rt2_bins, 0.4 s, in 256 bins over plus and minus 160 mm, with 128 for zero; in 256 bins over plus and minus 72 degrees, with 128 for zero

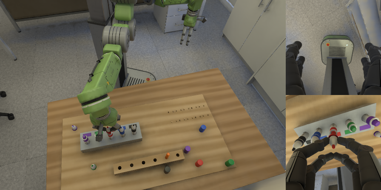R 155 -677 151, -3 13 -99, -98 -22 0, 12, tips 18 -14 146, 18 14 146, -18 6 143, -18 -6 143. L 384 60 79, 0 0 -100, 0 -100 0, 126, tips 18 74 147, 18 -74 147, -18 -74 147, -18 74 147. Base. Camera 354 -933 831, -13 53 -84, 96 26 2

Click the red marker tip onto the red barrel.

0 128 128 127 128 128 127 254 128 122 131 128 136 133 128 137 132 128 119 132 128 128 128 128 128 128 0 128 128 128 128 128 128 128 128 128 128 128 128 128 128 128
